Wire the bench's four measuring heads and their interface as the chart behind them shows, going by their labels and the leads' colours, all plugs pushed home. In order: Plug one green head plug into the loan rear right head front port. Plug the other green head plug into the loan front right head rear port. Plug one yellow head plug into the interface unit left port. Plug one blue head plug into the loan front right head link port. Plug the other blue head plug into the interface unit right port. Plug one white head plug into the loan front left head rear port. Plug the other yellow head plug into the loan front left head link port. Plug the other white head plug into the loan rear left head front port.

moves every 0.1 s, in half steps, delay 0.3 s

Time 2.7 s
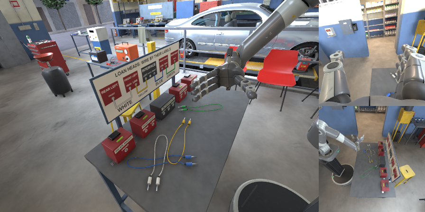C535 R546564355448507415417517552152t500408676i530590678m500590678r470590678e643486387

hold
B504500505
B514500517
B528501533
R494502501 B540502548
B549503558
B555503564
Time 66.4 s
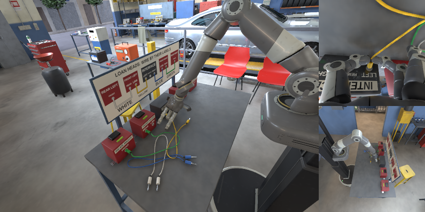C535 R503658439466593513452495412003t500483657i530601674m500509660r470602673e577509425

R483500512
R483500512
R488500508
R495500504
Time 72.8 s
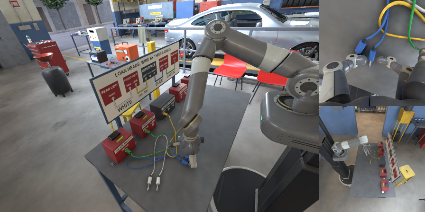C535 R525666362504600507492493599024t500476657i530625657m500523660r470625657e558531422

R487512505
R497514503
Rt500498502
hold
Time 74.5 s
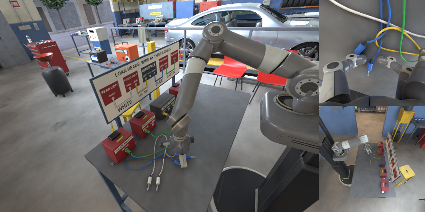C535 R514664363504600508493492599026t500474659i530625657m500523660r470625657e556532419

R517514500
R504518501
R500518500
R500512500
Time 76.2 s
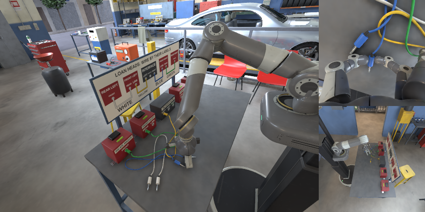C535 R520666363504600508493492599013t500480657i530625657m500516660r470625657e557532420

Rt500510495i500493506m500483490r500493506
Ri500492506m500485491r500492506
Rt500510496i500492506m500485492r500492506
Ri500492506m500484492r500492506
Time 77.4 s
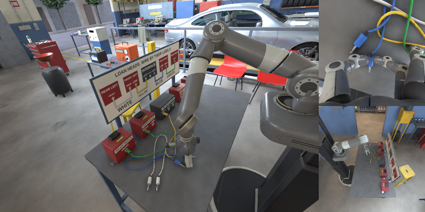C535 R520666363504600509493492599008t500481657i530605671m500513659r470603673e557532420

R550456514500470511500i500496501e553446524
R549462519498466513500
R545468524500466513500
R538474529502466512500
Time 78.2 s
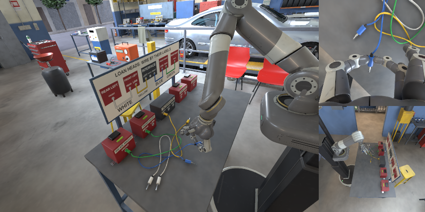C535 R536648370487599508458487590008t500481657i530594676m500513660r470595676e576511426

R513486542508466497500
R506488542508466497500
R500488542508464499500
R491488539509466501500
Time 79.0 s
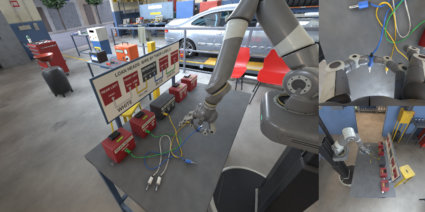C535 R539641388478597508418477553008t500481657i530594676m500513660r470595676e596496426

R464494523509466501500
R462496518509466501500
R462494518511466500500
R461494516511466500500
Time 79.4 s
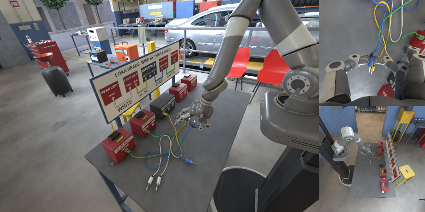C535 R534640394472596509409471530008t500481657i530594676m500513660r470595676e599494425

R459496515509464501500
R459496515508464499500
R459496515510466499500
R459496515510466499500
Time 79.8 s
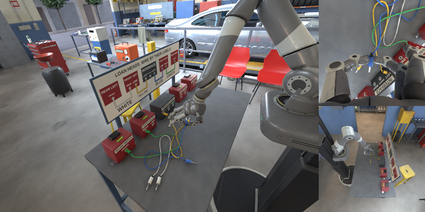C535 R525639398470595508405470502008t500481657i530594676m500513660r470595676e597494424

R457496515508464497500
R455498518504464494500e492530531
R455500518504464492500e491540539
R455504516502464493500
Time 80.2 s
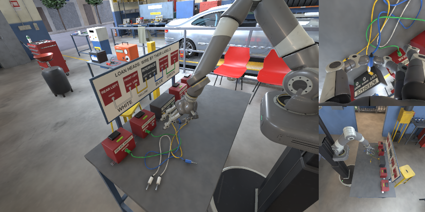C535 R514638401469595506409472470008t500481657i530594676m500513660r470595676e594496424

R452508515500464494500
R453514517499464492500
R452520515497464492500
R453532512495464493500
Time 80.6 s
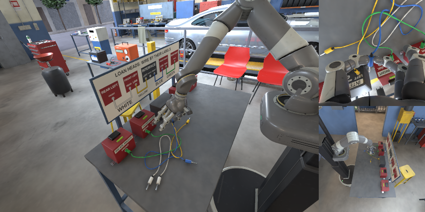C535 R504638405474596500419478445008t500481657i530594676m500513660r470595676e591504432

R457542511495466493500
R464550511495468493500
R472554510496472495500
R482550509497484499500
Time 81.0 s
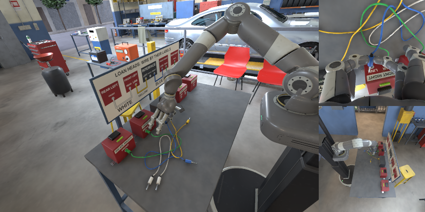C535 R494644408481598491436481426008t500481657i530594676m500513660r470595676e585519440

R492540507e486536507
R497520503e493520505
hold
hold
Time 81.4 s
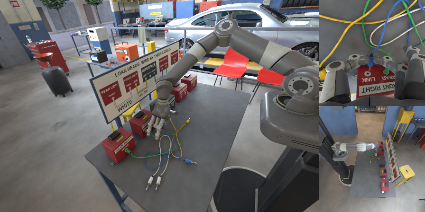C535 R489656409487598485449480417008t500481657i530594676m500513660r470595676e578533443

hold
R496498506500498500500
R489496512
R488496513
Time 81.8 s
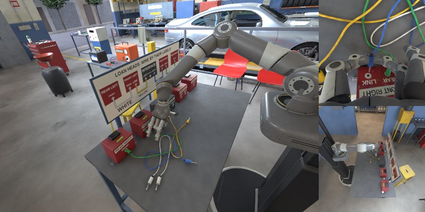C535 R488657410486598485448480417008t500481657i530594676m500513660r470595676e577536443

R487498511
R486500509
R486500509
R488500508
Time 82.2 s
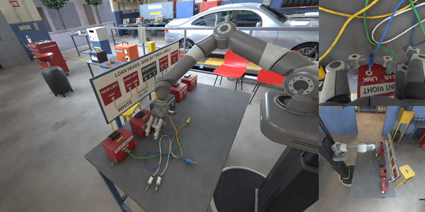C535 R486657412487598485449480416008t500481657i530594676m500513660r470595676e577536444

R490500508
R494500506
hold
hold
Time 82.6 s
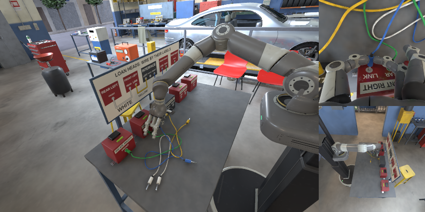C535 R483657414487598485449480416008t500481657i530594676m500513660r470595676e575538443

R498498501t500509496m500486493
R500500500503500501500t500503499m500495498
R500500500503500503500t500499500m500501500
R502500499504500505500t500498500m500502500
R504502499507500513500t500497499m500503499
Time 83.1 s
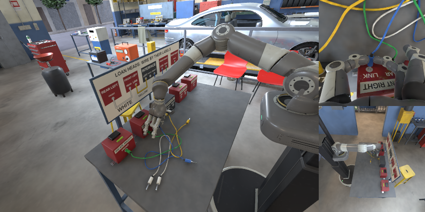C535 R483657414486598485449480416009t500481658i530594676m500513660r470595676e575538443

R508504497511500519500t500496499m500503499
R511502494514500523500t500495500i500513493m500507500r500514493e514458491
R510502492515500524500t500498500i500522488m500506500r500520489e507456483
R511504494512500523500m500503500r500520488e499454473
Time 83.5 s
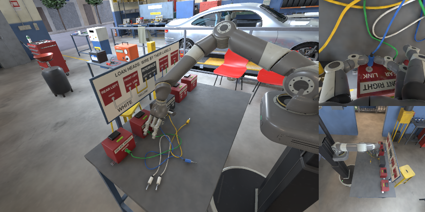C535 R483657414481598489450481416013t500479658i530594676m500515660r470595676e576535443

R511504494512500521500i500513492r500516489e494460470
R506502494509500514500i500510492r500511491e493476481
Ri500509493r500507494e497490492
R500500500501500502500
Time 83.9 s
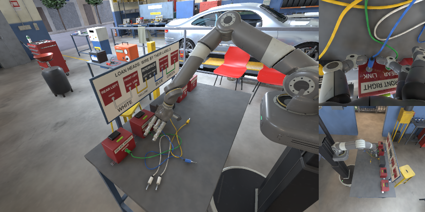C535 R485658413462593500454481413023t500476657i530614665m500521660r470615665e578526439

Rr500502498
Ri500501499
hold
R502500499
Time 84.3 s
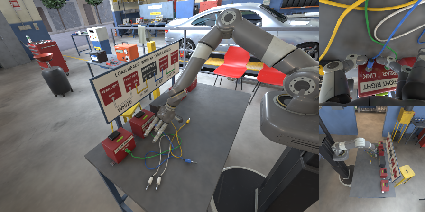C535 R486658412458591502455481413022t500476657i530624658m500521660r470623658e577523436

R506498498
R505498496
hold
hold
Rt500501500
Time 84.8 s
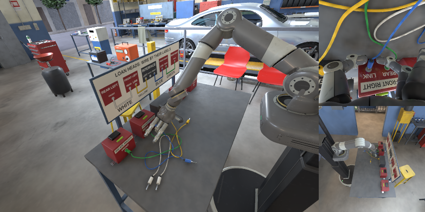C535 R486658412458591502454481413022t500476657i530625657m500521660r470624657e577523436

Rt500505500m500495500
hold
Rm500495500
Rt500503500m500495500
Rt500503500m500495500
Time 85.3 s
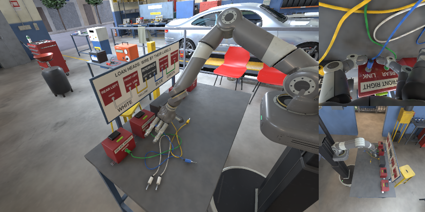C535 R487658412458591503455481413020t500477657i530625657m500520660r470624657e577523436

Rt500503500m500495500
Rt500499500m500495500
Rm500495500
Rm500494500
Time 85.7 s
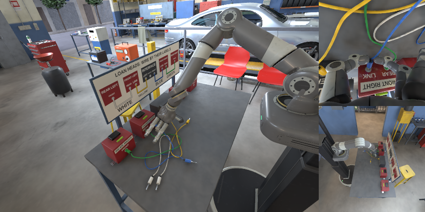C535 R486658412458591502455481413010t500481658i530625657m500514660r470624657e577523436

Rm500494499
Rm500494499
Rm500493499
R499500503t500503499m500497498
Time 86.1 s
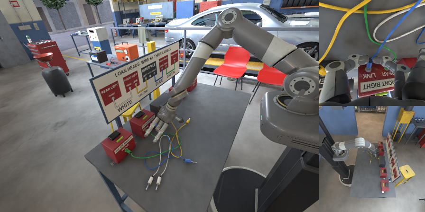C535 R487658412458591503455481413007t500480658i530625657m500511661r470624657e577523436

Rt500506498i500496503m500494496r500497503
Rt500508497i500493506m500491494r500493506
R497500503t500508497i500493506m500489494r500493506
R491500505i500492506r500492506
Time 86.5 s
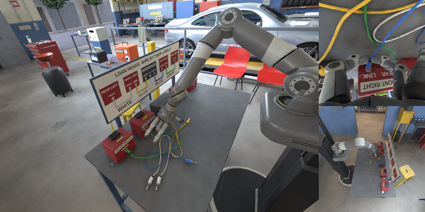C535 R487658412458591503454481413005t500479658i530625657m500507662r470624657e577523436

R486500507i500492506r500492506
R481500511i500492506r500492506
R478500516t500507497i500492505r500492505
R474498518i500492505r500492505
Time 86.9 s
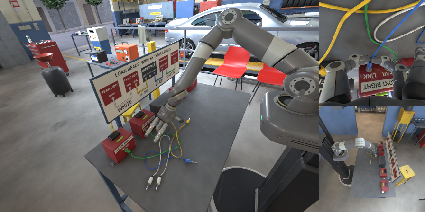C535 R486658412458591503454481413003t500481658i530617663m500507661r470617663e577523436

R469498521i500492505r500492505
R471502521i500492505r500492505
R471500525i500493504r500493504
R476502521
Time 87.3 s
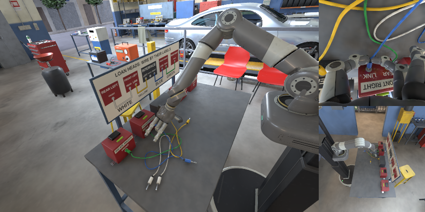C535 R486658412459591502454481413003t500481658i530608669m500508660r470608669e576523436

R484502514
R489502510
R498502505
R499502504
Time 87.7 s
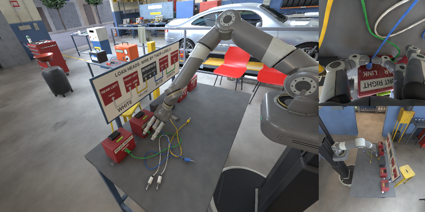C535 R482658415458591502454481413003t500482657i530599675m500508660r470599675e576524436

R499502504
hold
hold
R499500503i500499500m500489494r500499500
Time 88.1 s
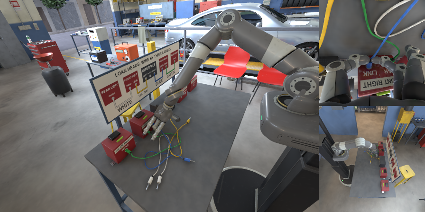C535 R482658415458591503454481413003t500482658i530598675m500508660r470598675e576524436

R498500501t500503498i500506497m500495496r500506497
R498498501t500498500i500516490m500506499r500516490
R500496500t500494501i500516490m500513500r500516490
R504486499t500493501i500516489m500514500r500516489
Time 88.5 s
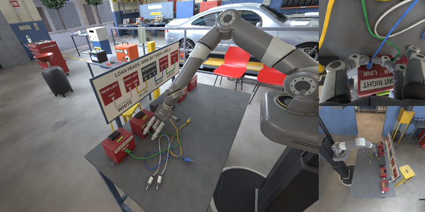C535 R482658415458591503454481413003t500482658i530598675m500508661r470598675e576524436

R509474495500502500500t500494501i500514489m500512500r500514489
R514460486500510500500t500497500i500510492m500505500
R521452476499520498500t500499499i500506495m500501500r500506495e512460481
R526454461497538499500t500500499m500499500e510462480
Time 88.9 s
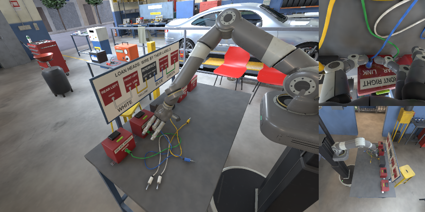C535 R482656414458591503454481413018t500477658i530614665m500519660r470614665e576522436

R532460453492554503500e505468477
R531468451483558506500m500499500
R530476453475556509500
R530484458470552513500
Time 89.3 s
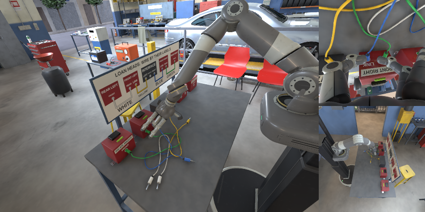C535 R487647409459591509440480422025t500475658i530625657m500523660r470625656e579514432

R530490458469550513500
R528492458469552509500
R524494460468554505500e512522528
R525498462470554504500e510528528
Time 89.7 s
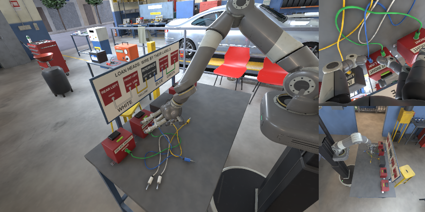C535 R493641399457590511416465459025t500475657i530625657m500523660r470625657e583511432

R525500463471554502500
R523500462469554502500
R523500462469554502500
R523502464471554502500
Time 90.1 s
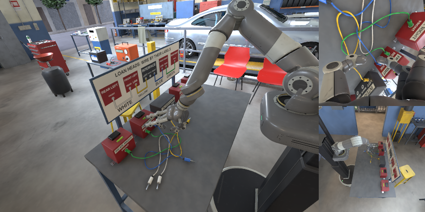C535 R499639390456590508411456506025t500475657i530625657m500523660r470625657e586515437

R525506463473554501500
R523508462473554497500
R521508463475554490500
R521510463481554481500
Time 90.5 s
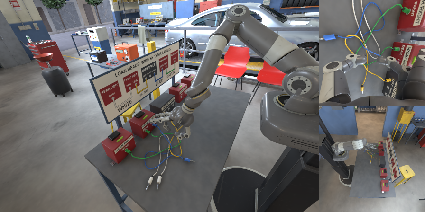C535 R505639381458590505424462553025t500475657i530625657m500523660r470625657e586521442

R519514464485552476500e454532484
R517518464490552472500e448534478
R519520464493552468500
R520524461495554468500
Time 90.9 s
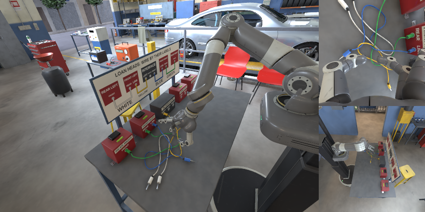C535 R509641374464593505449476582025t500475657i530625657m500523660r470625657e581529442

R520530461498552471500
R518538466500540477500
R515538476501528485500
R508524487502516493500e482526491
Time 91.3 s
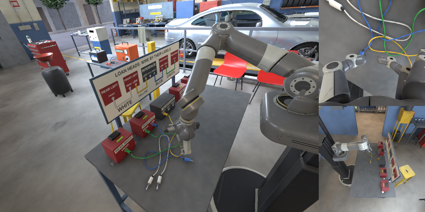C535 R515646365492599507489492599025t500475657i530625657m500523660r470625657e569536436

hold
hold
hold
R504524499499504503500
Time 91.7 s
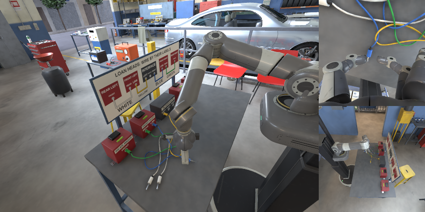C535 R518653360506599508511491599025t500475657i530625657m500523660r470625657e561543431

R506546498499506503500
R504552499500506500500
R502548499500504500500
R502538499
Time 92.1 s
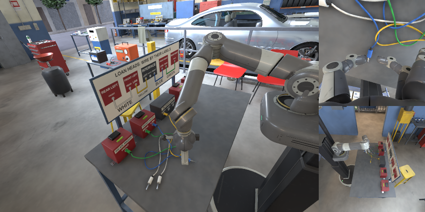C535 R519655359506600508513491599025t500475657i530625657m500523660r470625657e560545431

R503524501e496524501
R500512500e499516503
Rt500500501
Rt500499502
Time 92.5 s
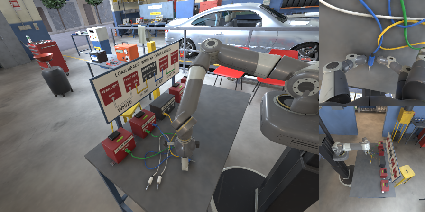C535 R519666359506600508516491598025t500475657i530625657m500523660r470625657e558551430

Rt500499503
Rt500502502m500496500
Rt500503502m500495500
R501504504t500503501m500495500
Rt500503501m500495500
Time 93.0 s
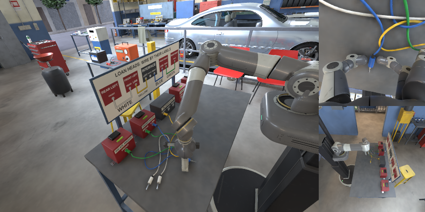C535 R519667359506600507516492598023t500476656i530625657m500523660r470625657e558553431

Rm500495500
Rt500502501m500495500
Rt500500501m500497498
Rt500504498i500497503m500490494r500497503
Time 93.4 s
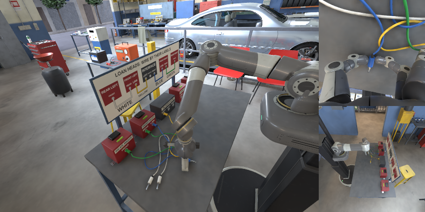C535 R519667359506600507516492598015t500479657i530625657m500517660r470625657e558553431

Rt500508496i500493506m500484490r500493506
Rt500510495i500492507m500482490r500491508
Ri500492506r500492506
Ri500492506r500492506
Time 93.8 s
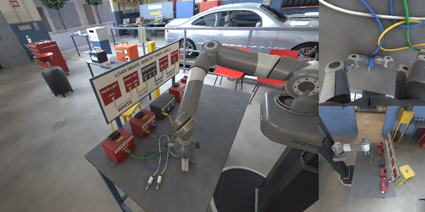C535 R519667359506600507516492598011t500480657i530624657m500515660r470625657e558553431

Ri500492506r500492506
Rt500510496i500492506r500492505
Rr500493505
hold
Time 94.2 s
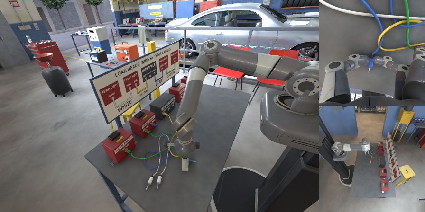C535 R519667359506600507516492598009t500481656i530616664m500513659r470614666e558553431

Rm500483491r500496502
Rr500501499
hold
Rt500510496m500482490r500497501
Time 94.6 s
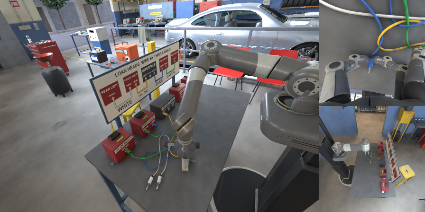C535 R519667359506600508516491598009t500481656i530614666m500513659r470607671e558553431

hold
R500502500498500501500r500495503
Rr500494503
R500502500
R500492500
